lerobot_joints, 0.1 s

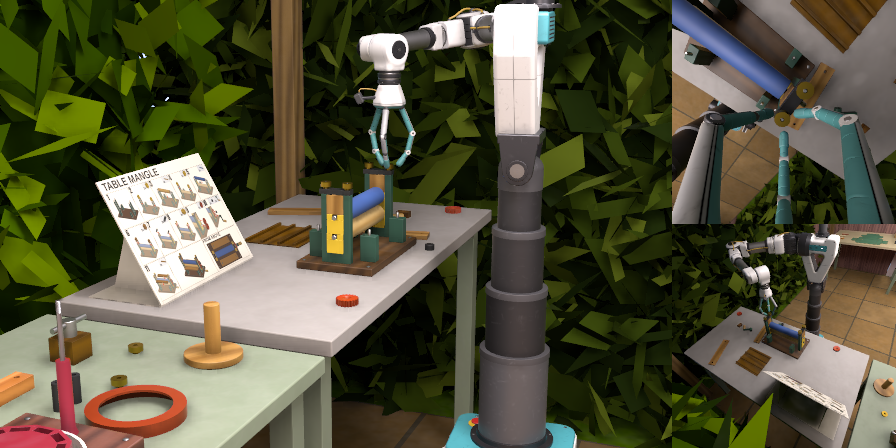R joints 87 66 -95 123 -95 84 -33, 369 -228 219, 0 0 -100, 2 -100 0, 36, tips 0 -24 199, 21 12 199, -22 13 200. Torso joints 475. Base. Camera -251 2086 634, 31 -92 -24, -95 -31 -1
{"j1.pos": 86.9, "j2.pos": 65.7, "j3.pos": -95.0, "j4.pos": 123.1, "j5.pos": -95.5, "j6.pos": 84.2, "j7.pos": -33.4, "grip.pos": 21, "thumb_x.pos": 0.0, "thumb_y.pos": -24.5, "thumb_z.pos": 199.4, "index_x.pos": 20.6, "index_y.pos": 11.9, "index_z.pos": 199.0, "middle_x.pos": -21.5, "middle_y.pos": 12.6, "middle_z.pos": 199.9, "t1.pos": 474.8, "forward.pos": 0.0, "left.pos": 0.0, "turn_left.pos": 0.0}

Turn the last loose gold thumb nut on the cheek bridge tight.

{"j1.pos": 86.8, "j2.pos": 65.3, "j3.pos": -94.8, "j4.pos": 123.2, "j5.pos": -95.5, "j6.pos": 84.2, "j7.pos": -32.6, "grip.pos": 21, "thumb_x.pos": 0.0, "thumb_y.pos": -25.6, "thumb_z.pos": 199.5, "index_x.pos": 20.6, "index_y.pos": 12.1, "index_z.pos": 198.9, "middle_x.pos": -21.0, "middle_y.pos": 12.1, "middle_z.pos": 199.4, "t1.pos": 474.8, "forward.pos": 0.0, "left.pos": 0.0, "turn_left.pos": 0.0}
